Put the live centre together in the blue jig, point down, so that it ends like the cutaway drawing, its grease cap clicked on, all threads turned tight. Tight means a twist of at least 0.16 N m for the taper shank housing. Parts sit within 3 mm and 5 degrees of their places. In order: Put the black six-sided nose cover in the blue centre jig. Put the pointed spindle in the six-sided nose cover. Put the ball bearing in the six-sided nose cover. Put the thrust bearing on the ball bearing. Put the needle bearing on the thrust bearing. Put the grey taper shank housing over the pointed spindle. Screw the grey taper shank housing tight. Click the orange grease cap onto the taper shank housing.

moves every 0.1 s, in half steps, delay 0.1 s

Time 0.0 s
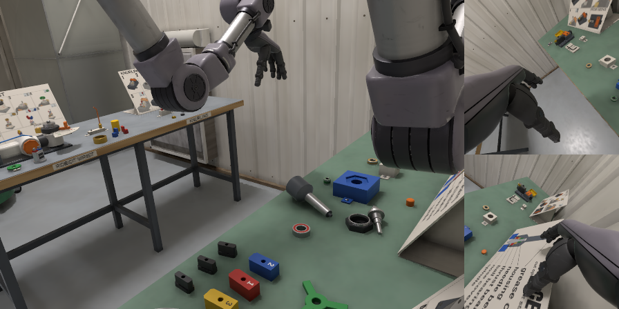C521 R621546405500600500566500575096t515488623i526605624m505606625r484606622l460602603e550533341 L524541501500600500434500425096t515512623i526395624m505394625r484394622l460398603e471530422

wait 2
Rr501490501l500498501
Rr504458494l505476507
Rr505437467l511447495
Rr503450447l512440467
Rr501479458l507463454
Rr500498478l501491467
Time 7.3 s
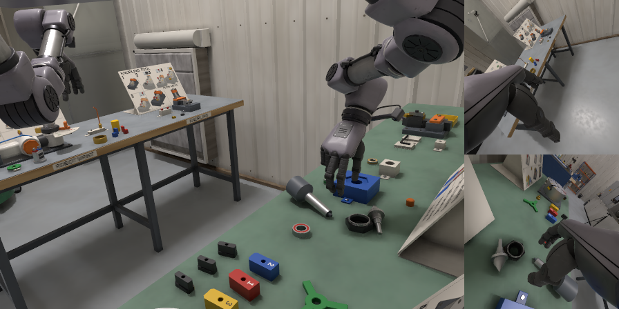C521 R559593426500600501431500427066t515507624i524587626m505587625r489540566l473537560e571507377 L375541509500600500509500400096t515512623i526395624m505394625r484394622l460398603e397530416

R526530450500462500500
R515518471500478498500
hold
R502500500
R502500500
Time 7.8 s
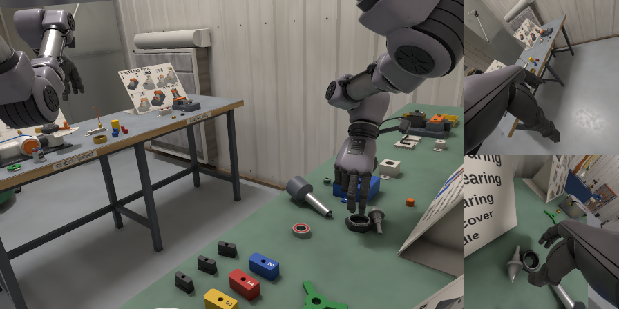C521 R564598418500600500449500414066t515507624i524587626m505587625r489540566l473537560e567510373 L375541509500600500509500400096t515512623i526395624m505394625r484394622l460398603e397530416

hold
hold
R497510497
R496522493
R493534489
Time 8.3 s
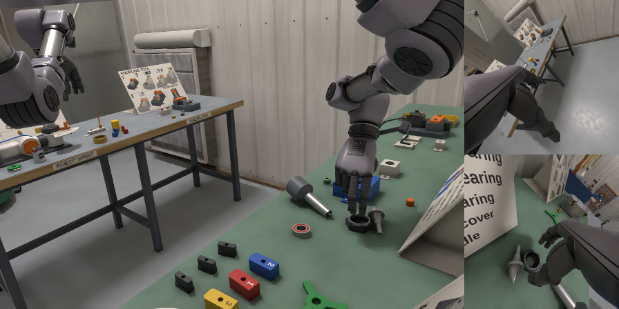C521 R564601417500600500449500414066t515507624i524587626m505587625r489540566l473537560e565512372 L375541509500600500509500400096t515512623i526395624m505394625r484394622l460398603e397530416

R494536491
R497534495
R500530498
R500524500
R500518498
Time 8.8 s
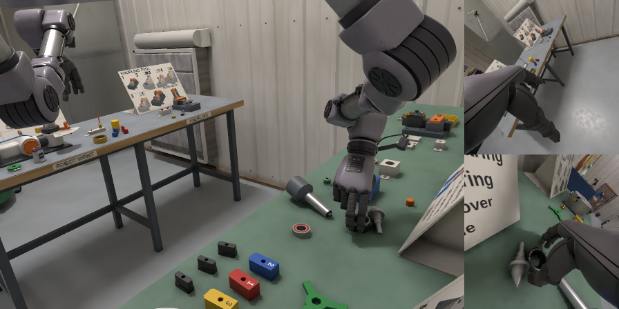C521 R563609416500600500449500414066t515507624i524587626m505587625r489540566l473537560e558519373 L375541509500600500509500400096t515512623i526395624m505394625r484394622l460398603e397530416

hold
hold
R500500502
hold
Rt500502500i500499500m500498500
Rt500505500i500496500m500495500
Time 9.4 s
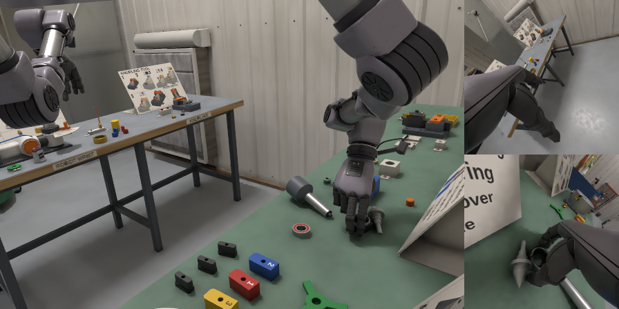C521 R563610416500600500449500414065t515507624i524587626m505587625r489540566l473537560e557520373 L375541509500600500509500400096t515512623i526395624m505394625r484394622l460398603e397530416

Rt500505500m500495500
Rt500505500i500496500m500495500
Rt500504500i500496500m500495500
Rt500504500i500495500m500495500
Rt500499500i500495500m500495500
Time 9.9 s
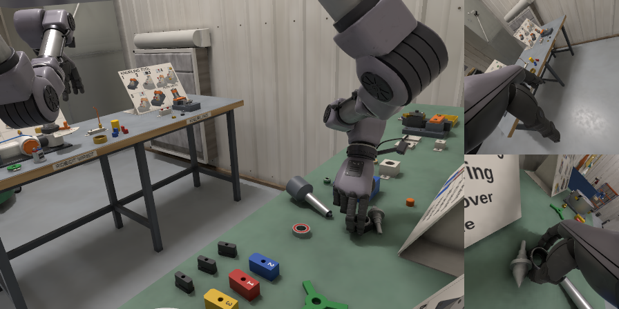C521 R563610416500600500449500414052t515513624i524581626m505579625r489540566l473537560e557520373 L375541509500600500509500400096t515512623i526395624m505394625r484394622l460398603e397530416

Ri500495500m500498500
Ri499495500m500501500
Ri500498500m500501500
Rt501515499i499493499m500493499r500500499l500500499
Rt502530494i499486497m500485496r500500497l500500497
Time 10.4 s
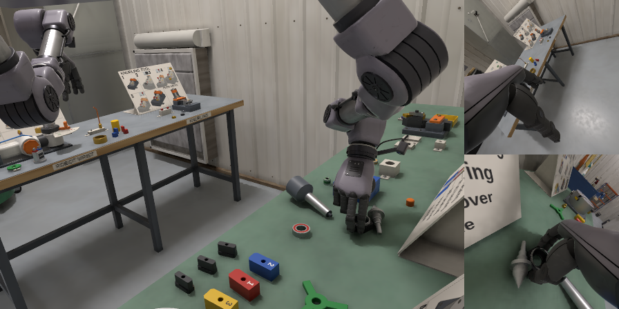C521 R563610416500600500449500414049t515513624i523576626m505577625r489540566l473537559e557520373 L375541509500600500509500400096t515512623i526395624m505394625r484394622l460398603e397530416

R500496502500502500500t503540489i498480495m500481494
R501478506500508500500t503538489r500500497l500500497
R505458513500518500500t504539488i498478494m500480493r500500497l500500498
R512448530500534500500r500500497l500500498
R515442544500550500500r500500497l500500498
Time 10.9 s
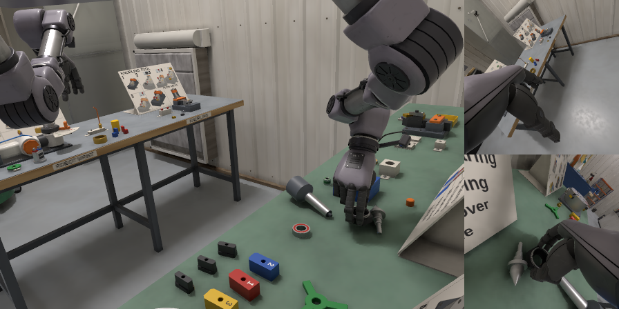C521 R564604419500600500438500421046t514515624i523575625m505576625r489540561l473537555e565513374 L375541509500600500509500400096t515512623i526395624m505394625r484394622l460398603e397530416

R516446556500558500500
R517452560500560500500r500501497l500501498
R517464568500562502500
R520476571500562502500
R521490575500562502500r500501499l500501499
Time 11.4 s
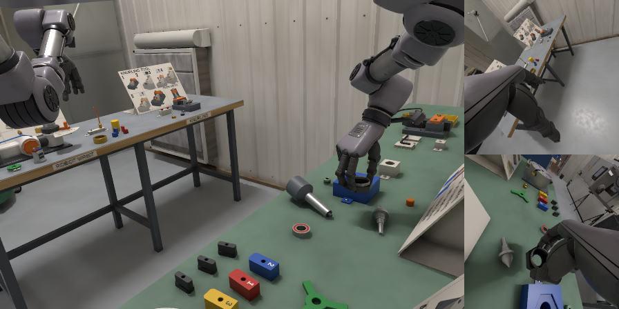C521 R568593433501600500409500459046t514515624i523575625m505576625r488541557l473538553e575502380 L375541509500600500509500400096t515512623i526395624m505394625r484394622l460398603e397530416

R521504575500560500500
R520514571500556500500
R518518562502550500500t505539488i498479495r500501499l500501499
R515518552502544500500
R512516540500536500500
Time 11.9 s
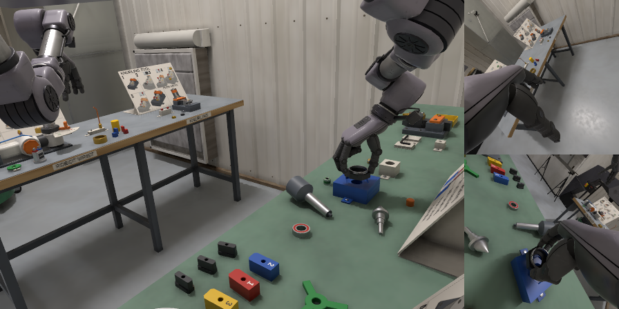C521 R573596452500600499401500511046t514515624i523575625m505576625r488542556l472540551e572506389 L375541509500600500509500400096t515512623i526395624m505394625r484394622l460398603e397530416

R506510523500520500500
hold
R502500500501500498500
R502500500
hold
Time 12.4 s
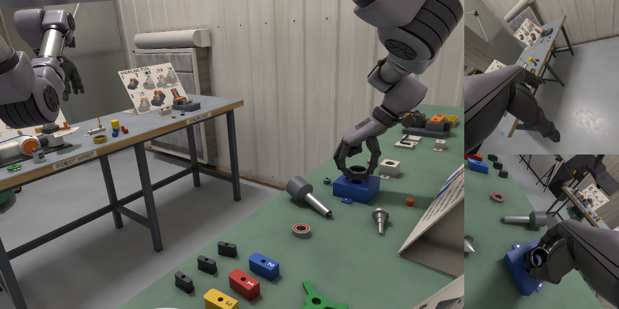C521 R574597455500600499402500520046t514515624i523575625m505576625r488543556l472540551e571508391 L375541509500600500509500400096t515512623i526395624m505394625r484394622l460398603e397530416

hold
R498502500502502500500
R498506499
R498512499
R498514500
R498512500
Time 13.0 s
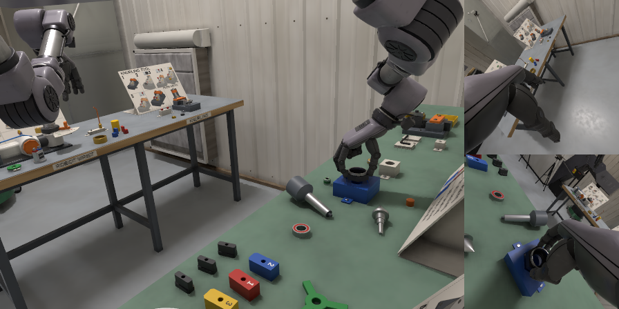C521 R574599455500600500402500521046t514515624i523575625m505576625r488543556l472540551e570509391 L375541509500600500509500400096t515512623i526395624m505394625r484394622l460398603e397530416

R500510500
hold
hold
R500500500
hold
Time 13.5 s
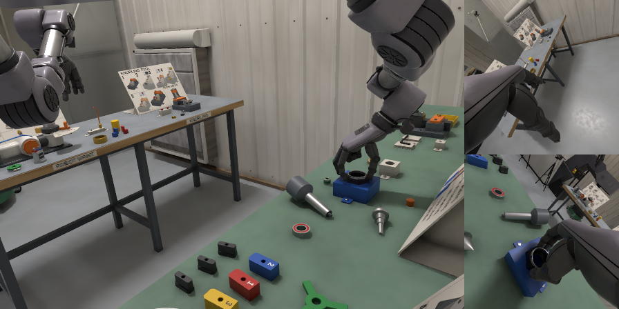C521 R574601455500600500402500521046t515515624i523575625m505576625r488543556l472540551e569510392 L375541509500600500509500400096t515512623i526395624m505394625r484394622l460398603e397530416

Rt504530493i499484497m500485496
Rt501511499i500494499m500495499
Rt499500500i500501500m500501500
Rt499500500
Rt500500499i500501500m500501500
Ri500501500m500501500
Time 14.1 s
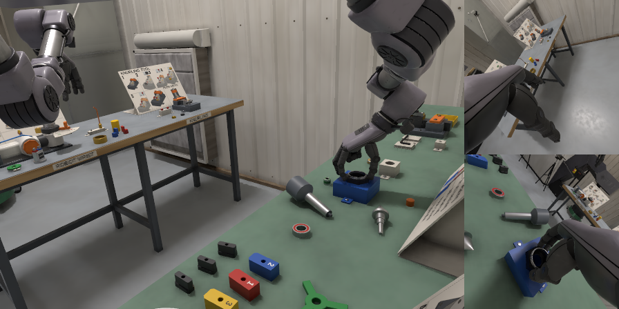C521 R574601455500600500402500521050t514512625i523577625m505577625r488543556l472540551e569510392 L375541509500600500509500400096t515512623i526395624m505394625r484394622l460398603e397530416

Rt500498500i500503500m500503500
Rt501495500i501507500m500506500r500499503l500499502
R500502500t501494500i501509500m500507500r500498506l500498505
Rt500498500i501505500r500497506l501498505
R500498498r500499506l500499505
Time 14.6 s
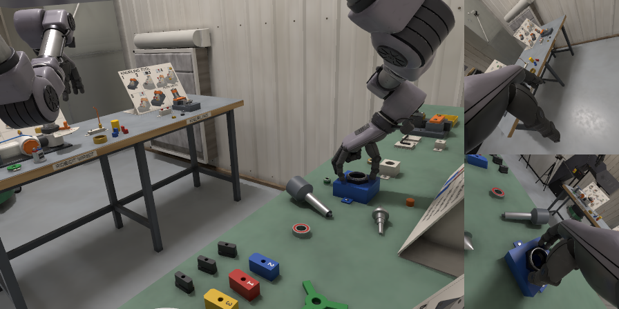C521 R574601455500600500402500521063t515507624i524585625m505584625r489540561l473538555e569510392 L375541509500600500509500400096t515512623i526395624m505394625r484394622l460398603e397530416

R499480490498500500500t500502500m500503500r500500504l500500504
R502462477492500502500i500499500m500501500r500500503
R505466445483500504500m500499500
R503484417475500506500r500500501
R503498398469500508500
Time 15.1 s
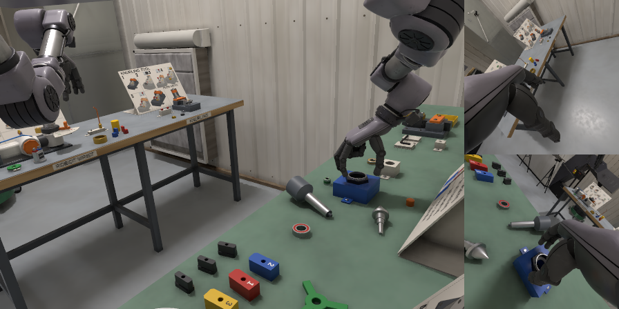C521 R574595444498599490402500521061t515509624i524585625m505585625r489540566l473538559e575502386 L375541509500600500509500400096t515512623i526395624m505394625r484394622l460398603e397530416

R505502398467500508500
R505506406471500507500
R504510412472500505500
R503512425476500504500
R502512442481500505500
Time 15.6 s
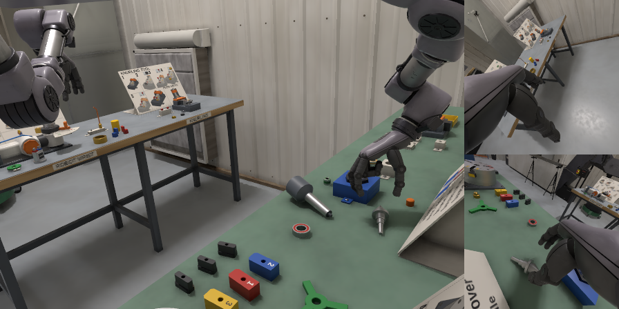C521 R575597421493594467402500521061t515509624i524585625m505585625r489540566l473538559e577499381 L375541509500600500509500400096t515512623i526395624m505394625r484394622l460398603e397530416

R500508467488500503500
R499502488
hold
hold
hold
R500512502498506500500t500502500i500498500m500498500
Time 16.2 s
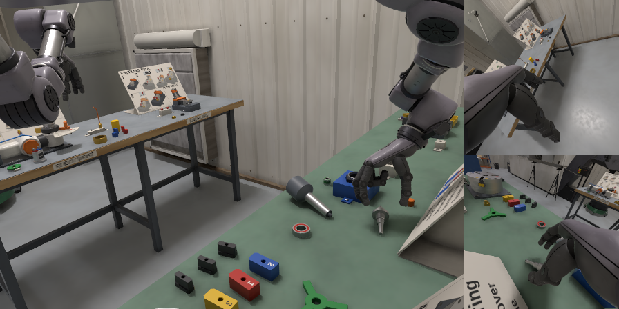C521 R575598414491591461402500521061t515509624i524585625m505585625r489540566l473538559e576501379 L375541509500600500509500400096t515512623i526395624m505394625r484394622l460398603e397530416

R499526502498514500500t500506500i500495500m500495500
R496536501500520500500t500509500i499492500m500492500
R496538499500520500500t500511500i499490500m500490500
R500536500500514500500t500503500i500498500m500498500
R500532500t501514498i499493499m500493498r500500498l500500499
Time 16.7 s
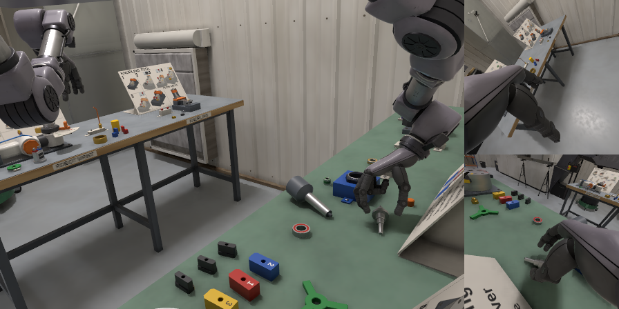C521 R574605415485591461406500534041t515519624i523575626m505575625r489540566l473538559e570508382 L375541509500600500509500400096t515512623i526395624m505394625r484394622l460398603e397530416

R500526500t500499500i500497500m500498500r500500501l500499500
R500518500t500501500i500497500m500497500r500500501
R500510502t500508499i500495499m500496499r500500499l500500499
Rt500499500i500499500m500499500r500500499l500500501
R500500500t500502500i500498500m500498500l500500501
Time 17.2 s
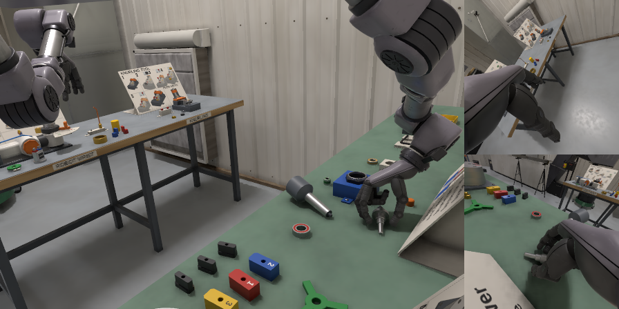C521 R574610415485591461406500535032t515524624i523571625m505571625r489540566l473537559e567512385 L375541509500600500509500400096t515512623i526395624m505394625r484394622l460398603e397530416

Rt500495501i500502501m500501501r500500501l500500501
Rt500499501i500499500m500500501
Rt500503501i500496500m500497501
Ri500495500m500495500
Rt500505500i500495500m500495500
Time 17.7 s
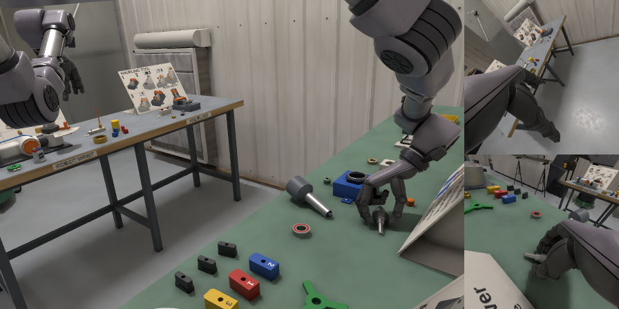C521 R574610415485591462406500535026t515526625i522567625m505568625r489540566l473537560e567512384 L375541509500600500509500400096t515512623i526395624m505394625r484394622l460398603e397530416

Rt500506500i500495500m500495500
Ri500495500m500495500
Rt500505500i500495500m500495500
Rt500505500i500495500m500499500
Rt500501500i500495500m500501500
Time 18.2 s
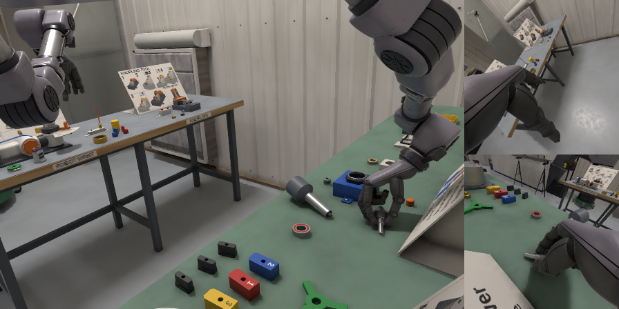C521 R574610415485591462406500535013t515532625i522560626m505562626r489540566l473537560e567512384 L375541509500600500509500400096t515512623i526395624m505394625r484394622l460398603e397530416

Rt500507498i500497499m500496499
Rt502521492i499490496m500488495r500500498l500500498
Rt504534484i499484493m500483492r500500497
R498498500t504533484i499483493r500500497l500500497
R491482504t503525489i499487494m500488494r500500497
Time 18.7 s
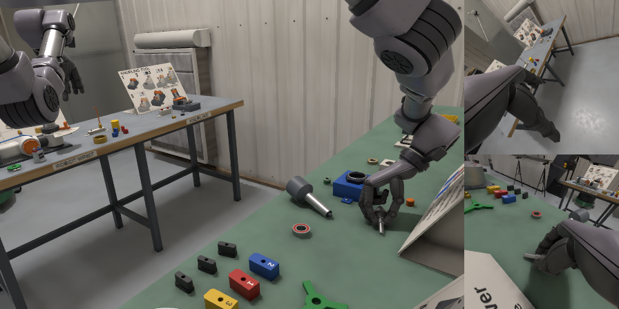C521 R574610415485591461406500535009t515536624i521558625m505561625r489540563l473537558e567512384 L375541509500600500509500400096t515512623i526395624m505394625r484394622l460398603e397530416

R477466508500498500500t503524490i499487495m500487494r500500497l500500498
R453460516500494500500t504526488i499487494m500486493r500500497l500500498
R426466525500494500500t504526489r500500497l500500498
R411476531500494500500t504529486i499485493m500485492r500501497l500500498
R413484531500492502500t505532484i499483493m500483491l500501498
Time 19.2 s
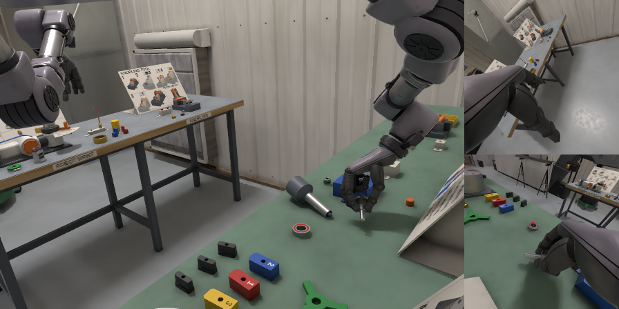C521 R560602420488591461405501531009t515535624i521558625m505561625r489540558l473537554e571506376 L375541509500600500509500400096t515512623i526395624m505394625r484394622l460398603e397530416

R411490531500492502500t505534483m500482491r500501498l500501498
R411494531500494500500r500501499l500501498
R411498531500494500500i499482492r500501499
R413500531500492502500
R417504530500492502500m500482490r500501499l500501499
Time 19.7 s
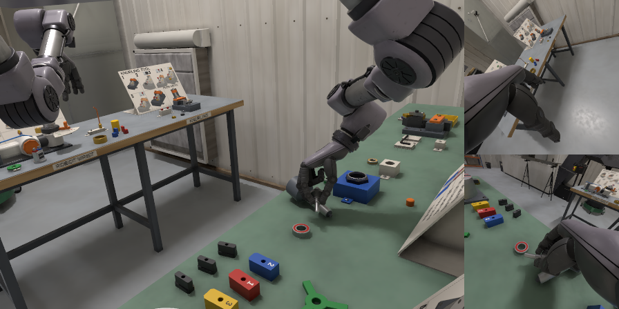C521 R537601428490591460403500524009t515536624i521558625m505561625r488542556l473539552e561517375 L375541509500600500509500400096t515512623i526395624m505394625r484394622l460398603e397530416

R424510526500494500500
R447522520502496500500
R472532511502496500500
R490530502
R496522501500498500500
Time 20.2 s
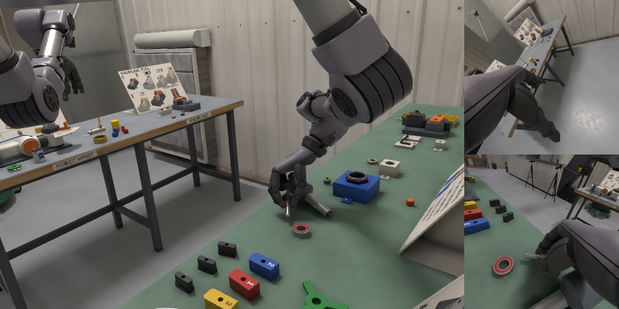C521 R525607432492591460402500520009t515536624i521558625m505561625r488543556l472540551e547528378 L375541509500600500509500400096t515512623i526395624m505394625r484394622l460398603e397530416

R500514500
R500512502
R500508500
R500506500
R502504500
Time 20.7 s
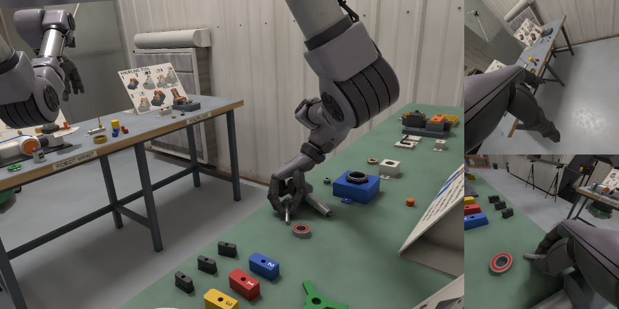C521 R524610432492591460402500520009t515536624i521558625m505561625r488543556l472540551e545529379 L375541509500600500509500400096t515512623i526395624m505394625r484394622l460398603e397530416

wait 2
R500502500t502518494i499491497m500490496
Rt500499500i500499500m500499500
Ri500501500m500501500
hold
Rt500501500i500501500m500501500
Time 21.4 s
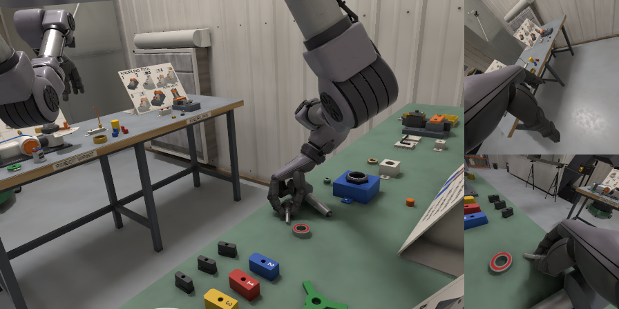C521 R525610432492591460402500520013t515533624i522559625m505562625r488543556l472540551e545529380 L375541509500600500509500400096t515512623i526395624m505394625r484394622l460398603e397530416

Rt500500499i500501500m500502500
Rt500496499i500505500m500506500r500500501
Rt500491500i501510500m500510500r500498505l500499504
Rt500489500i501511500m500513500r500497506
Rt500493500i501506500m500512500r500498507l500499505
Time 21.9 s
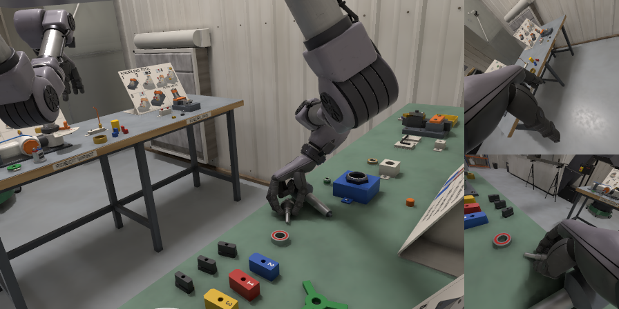C521 R525610432492591460402500520026t515527624i522567625m505569625r488541559l473539553e545529380 L375541509500600500509500400096t515512623i526395624m505394625r484394622l460398603e397530416

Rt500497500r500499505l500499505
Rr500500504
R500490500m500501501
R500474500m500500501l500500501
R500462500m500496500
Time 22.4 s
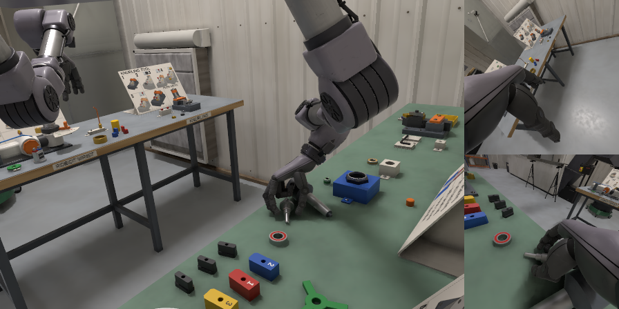C521 R525610432492591460402500520038t515522624i523571625m505578625r489540565l473538559e545529379 L375541509500600500509500400096t515512623i526395624m505394625r484394622l460398603e397530416

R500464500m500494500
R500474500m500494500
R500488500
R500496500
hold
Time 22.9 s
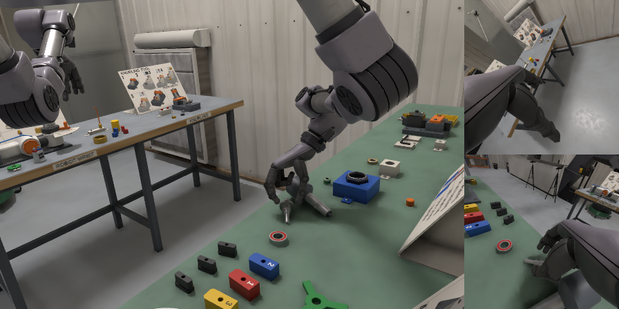C521 R525602432492591460402500520035t515522624i523571625m505572625r489540566l473538559e550526377 L375541509500600500509500400096t515512623i526395624m505394625r484394622l460398603e397530416

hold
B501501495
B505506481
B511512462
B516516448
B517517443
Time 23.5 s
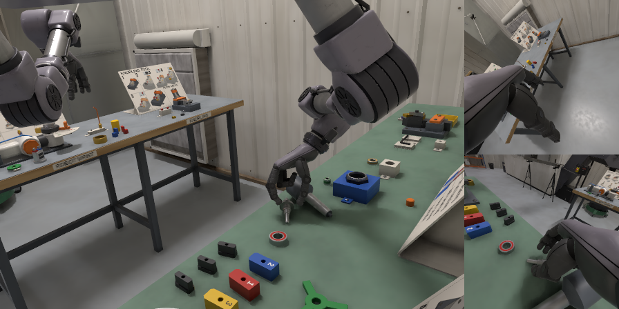C521 R525602429489591460404500527034t515522624i523571625m505571625r489540566l473538559e546526371 L382541516500600500502500400096t515512623i526395624m505394625r484394622l460398603e397530425

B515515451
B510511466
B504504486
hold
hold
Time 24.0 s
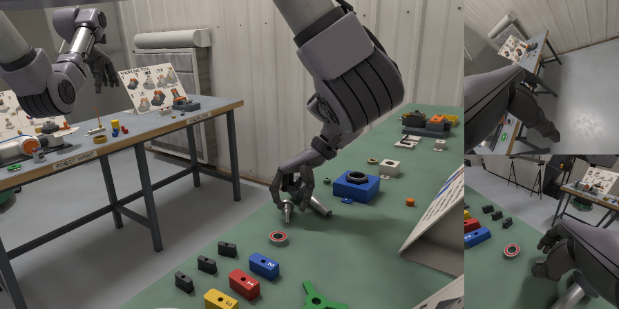C521 R526602424484591462408500539034t515522624i523571625m505571625r489540566l473538559e540526365 L395541529500600500490500401096t515512623i526395624m505394625r484394622l460398603e398530434

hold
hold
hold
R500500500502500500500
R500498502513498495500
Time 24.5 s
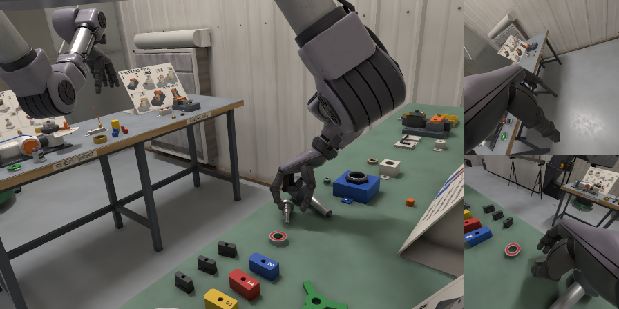C521 R526602424484591462408500538034t515522624i523571625m505571625r489540566l473538559e540526365 L395541528500600500490500401096t515512623i526395624m505394625r484394622l460398603e398530434

R499496502524496490500
R499494502537494484500
R497494505546492484500
R499492504551490483500
R500494506553490482500
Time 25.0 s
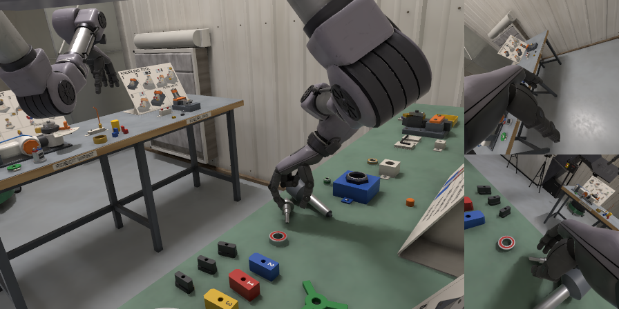C521 R526601427498600495406500533034t515522624i523571625m505571625r489540566l473538559e543519352 L395541528500600500490500401096t515512623i526395624m505394625r484394622l460398603e398530434

R499494504553492482500
R499496504554492484500
R500496506554492486500
R500498506552492487500
R500498506550492487500
